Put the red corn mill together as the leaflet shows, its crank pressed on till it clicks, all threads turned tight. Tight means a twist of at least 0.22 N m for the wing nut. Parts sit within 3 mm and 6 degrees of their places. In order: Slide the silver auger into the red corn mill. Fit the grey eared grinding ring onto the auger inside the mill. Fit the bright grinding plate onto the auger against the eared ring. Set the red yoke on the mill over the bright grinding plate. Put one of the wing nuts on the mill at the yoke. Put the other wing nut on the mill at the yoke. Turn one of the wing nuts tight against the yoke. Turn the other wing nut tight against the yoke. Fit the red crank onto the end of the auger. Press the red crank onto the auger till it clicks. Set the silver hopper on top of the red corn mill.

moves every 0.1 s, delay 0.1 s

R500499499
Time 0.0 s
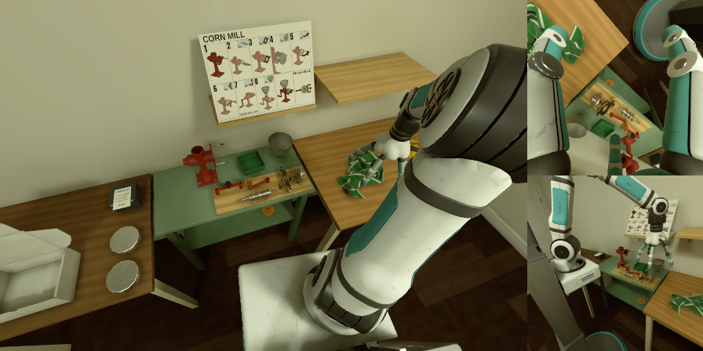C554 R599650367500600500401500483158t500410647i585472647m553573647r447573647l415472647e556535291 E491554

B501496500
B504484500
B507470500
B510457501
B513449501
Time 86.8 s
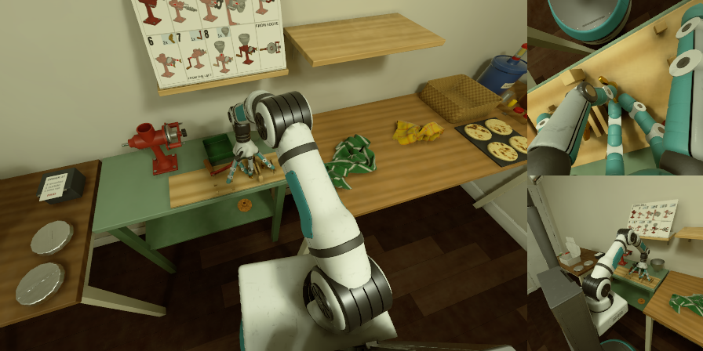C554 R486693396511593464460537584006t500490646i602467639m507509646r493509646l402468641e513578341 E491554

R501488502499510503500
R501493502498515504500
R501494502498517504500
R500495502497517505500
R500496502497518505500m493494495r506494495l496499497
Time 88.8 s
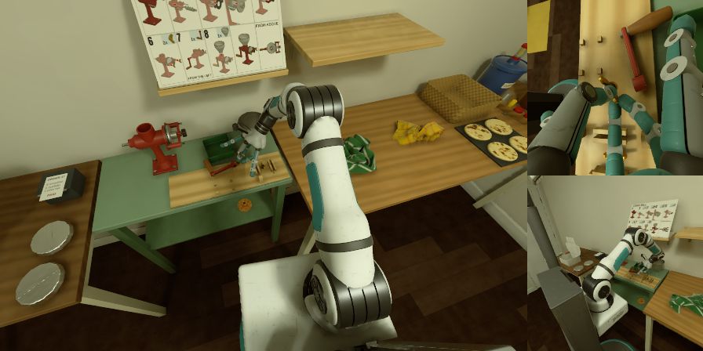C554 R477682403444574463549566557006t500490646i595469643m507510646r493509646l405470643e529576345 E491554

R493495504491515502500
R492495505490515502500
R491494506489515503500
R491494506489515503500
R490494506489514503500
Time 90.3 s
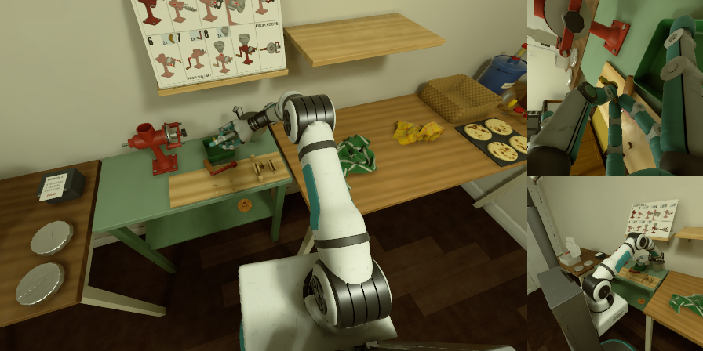C554 R455671418412543481548579460006t500490646i595469643m507510646r493509646l405470643e527584349 E491554

R482491513486511504500
R482492512485510504500
R482492511485510505500
R483492510486510505500m492493494
R484493509485509505500
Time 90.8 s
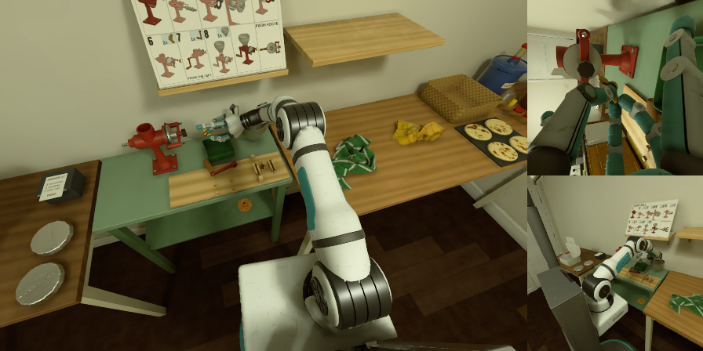C554 R444667426406532488531565431006t500490646i595469643m507510646r493509646l405470643e524590350 E491554

R484493508485509506500
R484495507485509506500
R484495506485508505500
R485495505484507505500
R485495504484507506500
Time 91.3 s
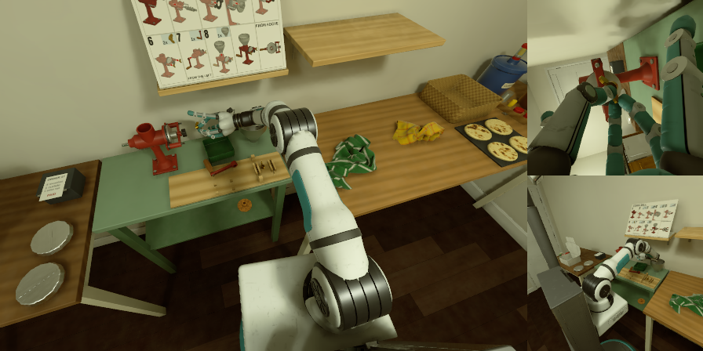C554 R434664431402521496513544411006t500490646i595469643m507510646r493509646l405470643e520595351 E491554

R486495503484507506500
R487496502485506505500
R489497502486506505500
R490497501487505505500
R491497500489504504500
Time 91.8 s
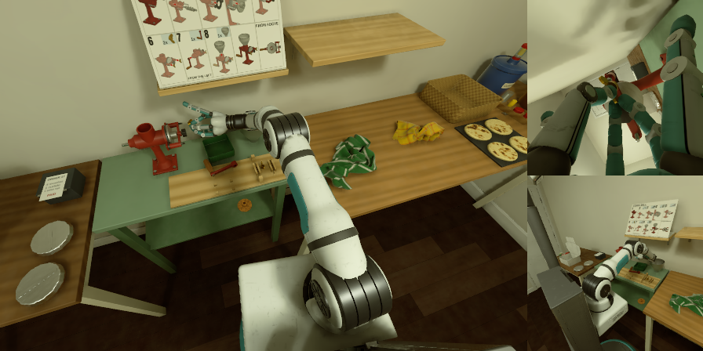C554 R426662433401511503499516401006t500490646i595469643m507510646r493509646l405470643e516598351 E491554

R493497500491503503500
R495497499493502503500
R496498499495502502500
R498498499497501501500
hold
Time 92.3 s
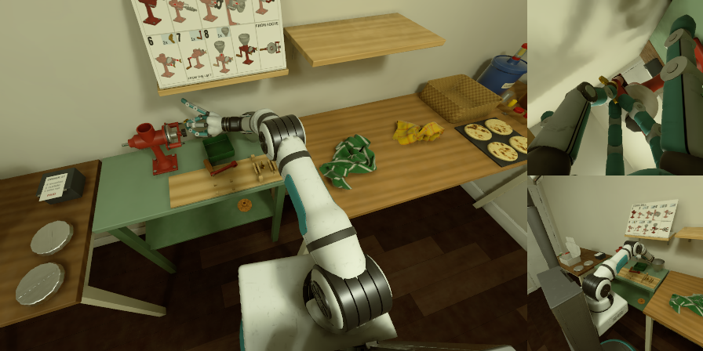C554 R422661434400506507493499400006t500490646i595469643m507510646r493509646l405470643e514600350 E491554

hold
R501499498499502502500
R499499496499503504500
R498498496
R499498498500500501500
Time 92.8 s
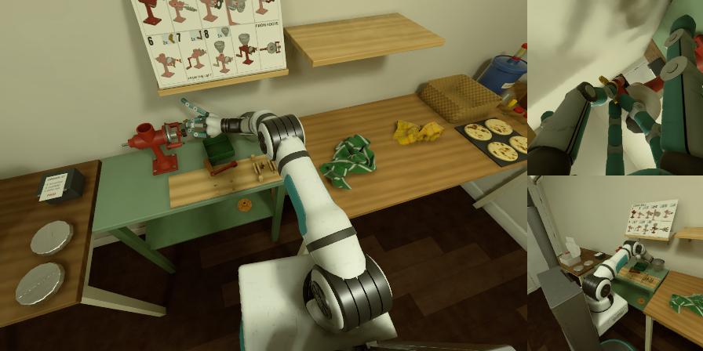C554 R421661433400503509491497400006t500490646i595469643m507510646r493509646l405470643e513599350 E491554

R499498498
R499499498
R499498498
R499498498
R498498498
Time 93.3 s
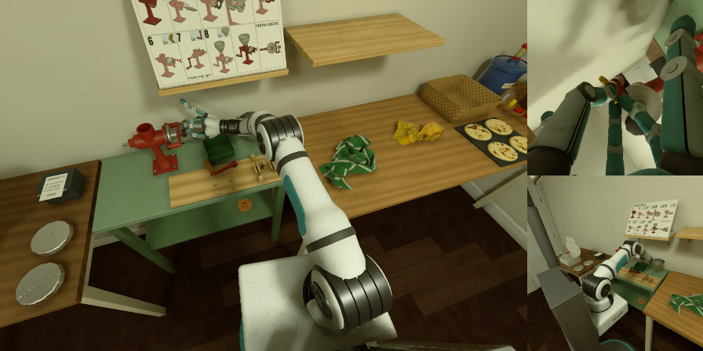C554 R420661433400502509491497400006t500490646i595469643m507510646r493509646l405470643e513599350 E491554

R497499498
R497499498t500508495m492494494r508493493
R497498498
R499498498
hold
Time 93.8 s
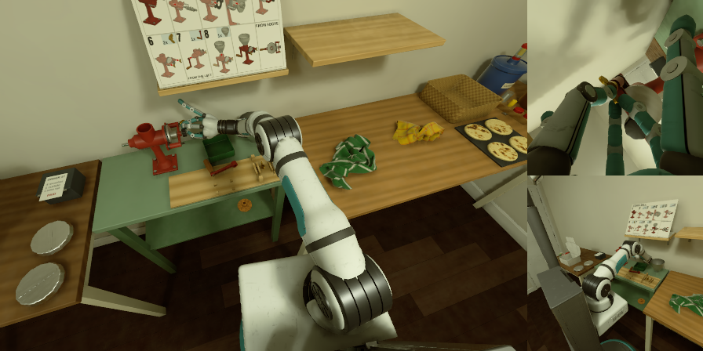C554 R418661432400502509491497400006t500490646i595469643m507510646r493509646l405470643e512599349 E491554

hold
Rt500506496i504499497m494496496r506495496l496498497
Rt500502499i501499499m498499499r502498499l499499499
Rt500499500i501500500m500501500r500501500l499500500
Rr500501500l499500500
Rt500499500m500501500r500501500
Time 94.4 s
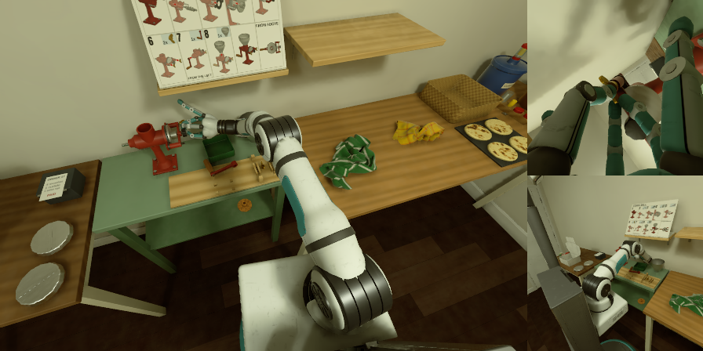C554 R418661432400502509491497400008t500489646i593470644m508510646r493510646l407470644e512599349 E491554

Rm500501500r500501500
Rt500497500i504499498m501502500r499501500l496499497
Ri503499498
R502499499t500498500m501502500
R508498498m500502500
